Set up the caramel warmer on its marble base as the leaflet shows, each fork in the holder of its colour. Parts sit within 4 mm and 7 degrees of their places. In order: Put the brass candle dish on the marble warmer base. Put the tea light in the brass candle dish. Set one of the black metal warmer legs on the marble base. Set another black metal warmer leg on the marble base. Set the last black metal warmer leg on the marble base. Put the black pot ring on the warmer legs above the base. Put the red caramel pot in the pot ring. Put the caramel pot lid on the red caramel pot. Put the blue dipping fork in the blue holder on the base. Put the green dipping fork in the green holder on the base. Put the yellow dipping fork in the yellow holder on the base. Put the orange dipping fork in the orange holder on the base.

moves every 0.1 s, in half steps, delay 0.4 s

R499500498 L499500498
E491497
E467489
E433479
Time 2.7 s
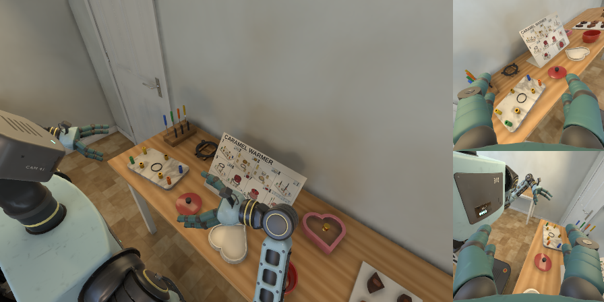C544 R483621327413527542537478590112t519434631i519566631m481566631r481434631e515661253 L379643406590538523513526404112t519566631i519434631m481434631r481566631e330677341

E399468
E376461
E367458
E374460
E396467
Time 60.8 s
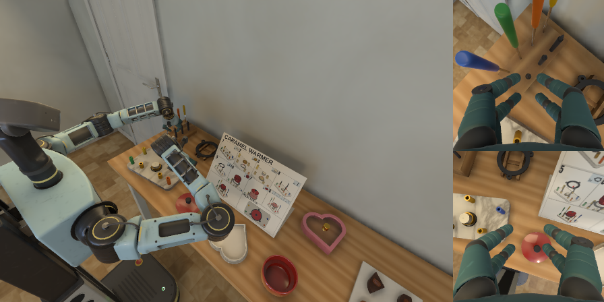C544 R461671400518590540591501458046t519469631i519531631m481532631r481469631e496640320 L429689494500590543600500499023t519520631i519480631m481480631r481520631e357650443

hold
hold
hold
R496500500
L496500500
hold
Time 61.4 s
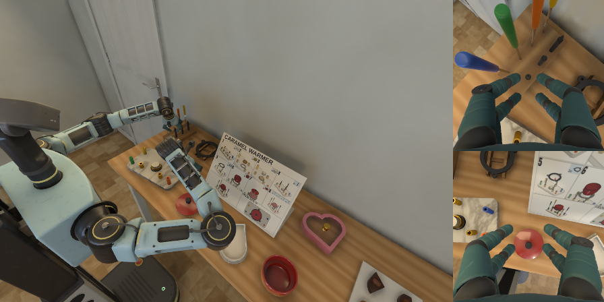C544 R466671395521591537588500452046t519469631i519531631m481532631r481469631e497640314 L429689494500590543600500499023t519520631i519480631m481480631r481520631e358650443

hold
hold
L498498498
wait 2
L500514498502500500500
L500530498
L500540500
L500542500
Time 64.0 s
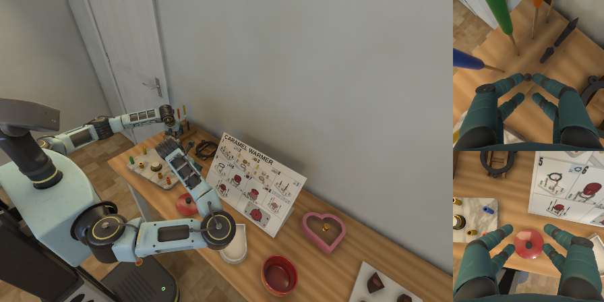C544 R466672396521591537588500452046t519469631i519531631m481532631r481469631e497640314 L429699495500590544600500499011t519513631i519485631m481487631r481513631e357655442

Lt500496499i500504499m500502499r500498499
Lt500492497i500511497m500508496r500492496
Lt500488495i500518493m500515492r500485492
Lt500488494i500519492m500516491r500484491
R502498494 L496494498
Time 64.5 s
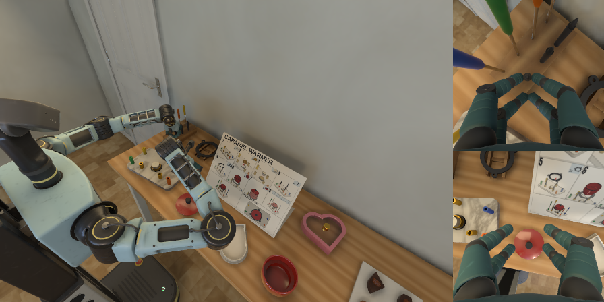C544 R466672396521591537588500452046t519469631i519531631m481532631r481469631e497640314 L429699495500590544600500499011t519512631i519485631m481493631r481507631e357655442

R519498473500506500500 L496474498
R538498445500512500500 L498448498t500489495
R559498418500520500500 L498428498
R574498401500524500500 L498418492
R582500391500526500500 L495418476500504500500
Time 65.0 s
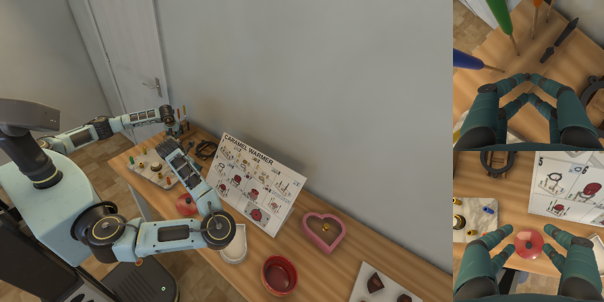C544 R466672396521591537588500452046t519469631i519531631m481532631r481469631e497640314 L429699495500590544600500499006t519509630i519487631m481494630r481505630e357655442

R584500387500526500500 L490426452500510500500
R584500387498528500500 L485450419500520500500
R584500387498528500500 L478474391500528500500
R584498387498528500500 L475494373500532500500e446530508
R584498387498528498500 L475502363500534502500
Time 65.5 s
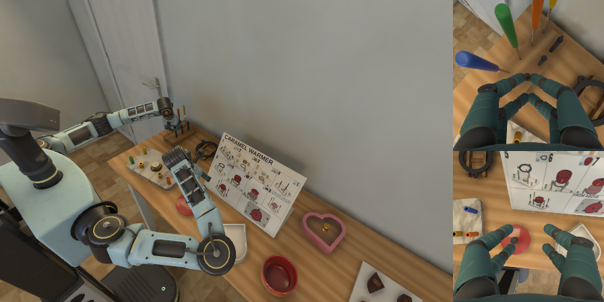C544 R479672379525590534580501440046t519469631i519531631m481532631r481469631e495640289 L429685493501590544600500498006t518509630i519487631m481495630r481505630e356649444

R584498387498528498500 L475506361500534502500
R584500387500528498500e423486413 L475506361498534502500e466504505
R584500387500528500500 L475506359498534502500e470498505
R580498391500526500500 L475506359498534502500e480486505
R574498401498524500500 L475506359498534502500e486484505
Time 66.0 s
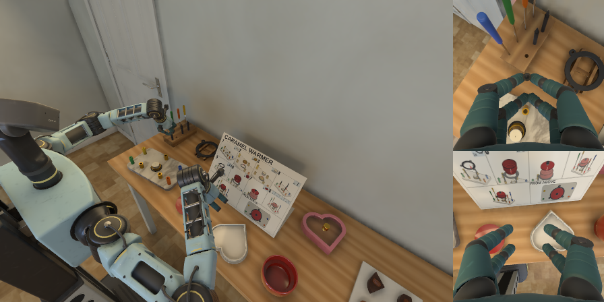C544 R497672357531591529568500426046t519469631i519531631m481532631r481469631e482635264 L425681471509589544598500479006t518509630i519487631m481495630r481505630e346653446

R561498416498520498500 L475508359498534502500e496476506
R540500443 L473508361498534502500e506472504
R519498471500508498500 L475510365498534502500e514462505
R504498488 L478520387496528502500e514478503
L481530415496522502500e514492499
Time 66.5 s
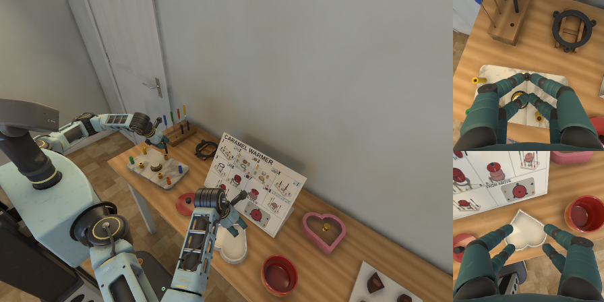C544 R512672338535591524555501416046t519469631i519531631m481532631r481469631e470634252 L422682446518589542591501459006t518509630i519487631m481495630r481505630e342652446

L488528448
L493518472498508500500
hold
hold
hold
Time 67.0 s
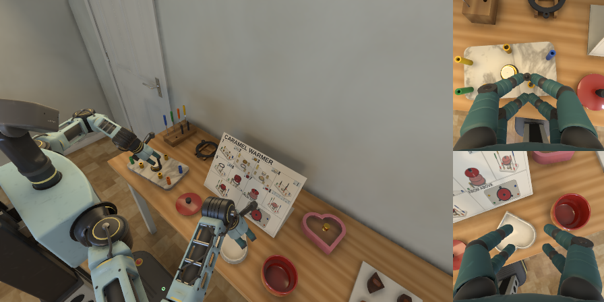C544 R518672330537590522550501413046t519469631i519531631m481532631r481469631e466633250 L418685422525590537581501441006t518509630i519487631m481495630r481505630e344647447

Lt500490496i500519491
hold
hold
L496500502
R496498502
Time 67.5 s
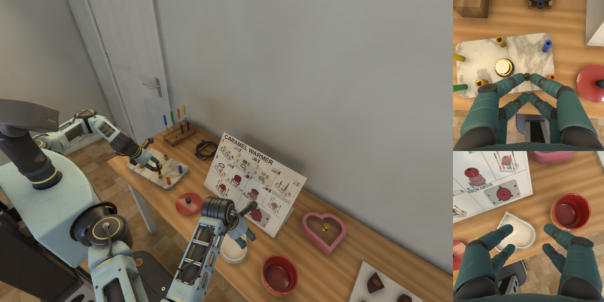C544 R517672330537590521550500413046t519469631i519531631m481532631r481469631e466633250 L418687419526590535579501439006t518509630i519487631m481495630r481505630e344648447

L496500502
hold
hold
hold
hold
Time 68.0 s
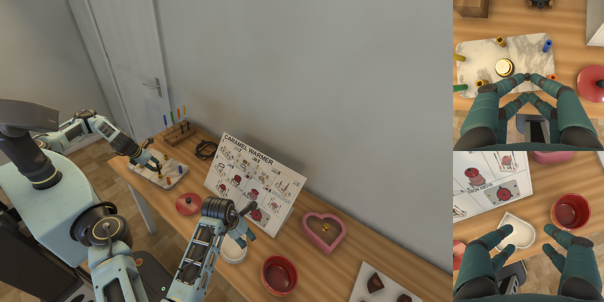C544 R517672331537590521550500413046t519469631i519531631m481532631r481469631e466633250 L418687419526590535579501439006t518509631i519487631m481495630r481505630e344648447

L496500500
L496504500
L496508498
L496512498
L496514498
L498514500
L498514500
L498514500
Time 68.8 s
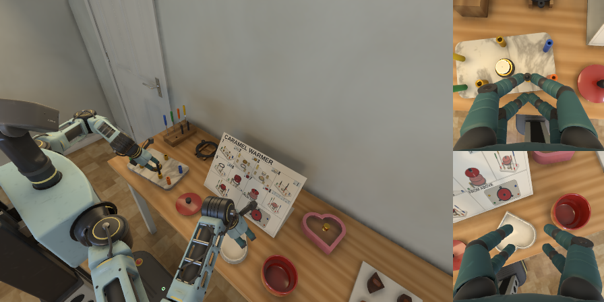C544 R517672331537590521550500413046t519469631i519531631m481532631r481469631e466633250 L418688419526590535579501439006t518509631i519487631m481495630r481505630e344648447

L496514500
L496514500
L496514500
L498514500
L498514500
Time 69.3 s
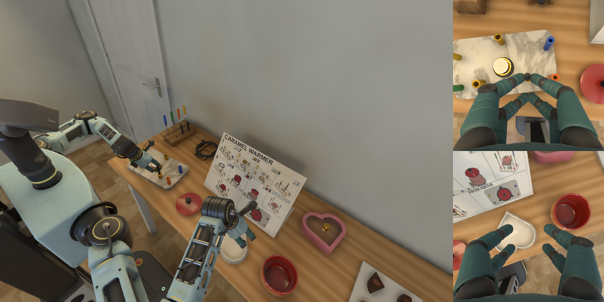C544 R517672331537590521550500413046t519469631i519531631m481532631r481469631e466633250 L418691419526590535579501439006t518509631i519487631m481495630r481505630e343649447

L498514498
L498514498
hold
hold
hold
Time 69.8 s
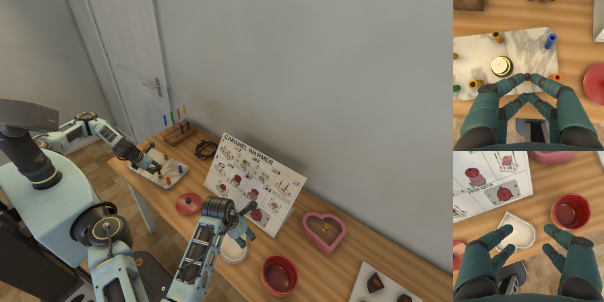C544 R517672331537590521550500413046t519469631i519531631m481532631r481469631e466633250 L418695419526590535579501439006t518509631i519487631m481495630r481505630e343651446

L496500500
hold
R498498500
Lt500492497i500514493m500511494r500489494
Lt500497499i500505498m500504498r500496498
Lt500501500i500499500m500499500r500501500
Lt500503500i500497500m500497500r500503500
